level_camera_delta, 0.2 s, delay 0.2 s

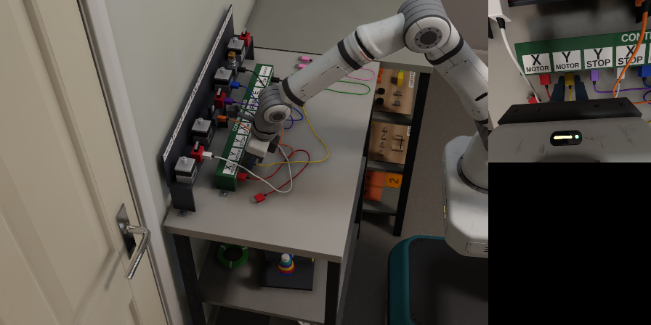R -58 1279 1184, -30 95 8, 25 0 97, 18. Base. Camera 1314, -4 73 68, 100 6 0

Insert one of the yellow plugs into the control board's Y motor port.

R485501505501500504482
